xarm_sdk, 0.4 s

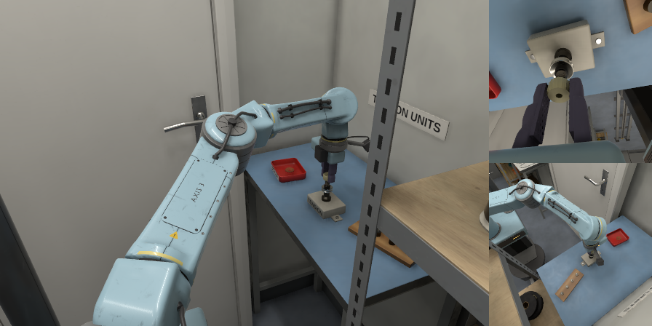R 594 437 107, -1 1 -100, -3 -100 -1, 23. Camera 126 -249 609, 28 83 -49, 94 -35 -5
arm.set_servo_cartesian([594.0, 437.2, 106.9, -179.7, 0.3, -1.9])
arm.set_gripper_position(269)

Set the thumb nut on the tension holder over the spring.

arm.set_servo_cartesian([594.2, 435.4, 106.3, -179.7, 0.3, -1.7])
arm.set_gripper_position(389)
